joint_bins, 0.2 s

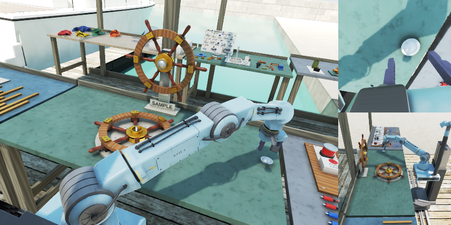R joints 40 67 3 36 -22 88 -92, 635 -437 83, 12 6 -99, 45 -89 0, 65. Torso joints 526. Base. Camera -251 -288 651, 84 26 -48, 34 -94 8

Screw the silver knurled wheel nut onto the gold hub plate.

130 143 128 107 125 136 115 232 128 128 128 128
